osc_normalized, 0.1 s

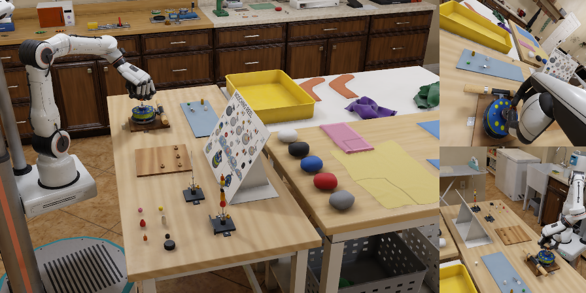R 521 149 122, 1 2 -100, 67 -74 -1, 2, tips 24 50 154, 26 83 156, 9 63 89, -14 60 80, -31 59 73. Base. Camera -246 -1810 999, 46 75 -48, 85 -53 -2

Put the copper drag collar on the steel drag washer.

[-0.001, 0.001, -0.018, 0.000, 0.000, 0.000, 1.00, 0.000, 0.000, 0.000, 0.000, 0.000, 0.000, 0.000, 0.000, 0.000, 0.000, 0.000, 0.000, 0.000, 0.000, 0.000, 0.000, 0.000, 0.000]
